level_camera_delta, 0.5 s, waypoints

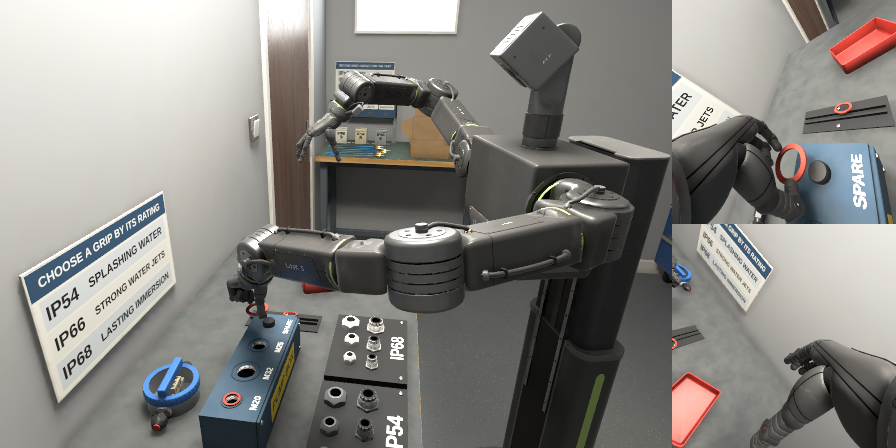R -41 275 1136, 0 100 0, -99 0 -10, 81, tips 13 -10 103, 18 89 104, 3 90 105, -11 90 102, -24 88 86. L -157 490 744, 0 100 0, 53 0 -85, 24, tips 13 -14 90, 14 -64 91, 5 -37 56, -8 -35 50, -18 -34 45. Base. Camera 590, 0 38 93, 100 -1 0

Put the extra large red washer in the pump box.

R500500500500500500500 L505506378500478499485t500498499i501504499m500500500r500500500l500500500 B500500500
